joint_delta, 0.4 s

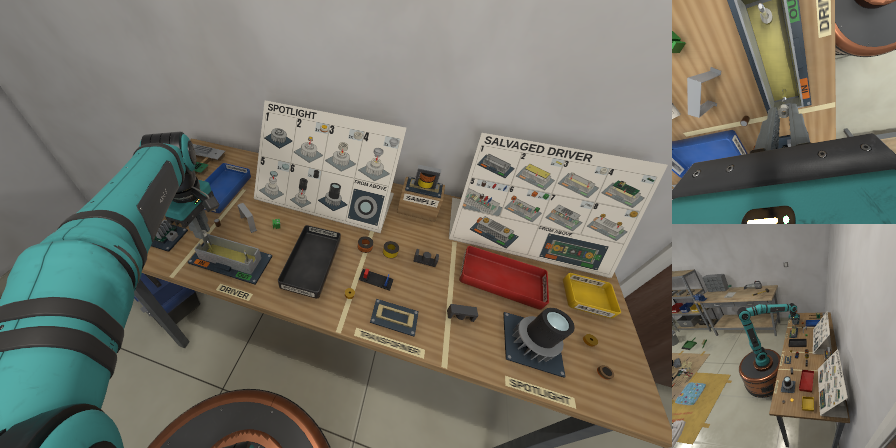R joints -50 -9 114 0 75 -59, 375 377 95, 0 0 -100, -95 -32 0, 15. Base. Camera 158 -193 674, 56 40 -73, 60 -80 2

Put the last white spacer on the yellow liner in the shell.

R503499516498487498485 B500500500
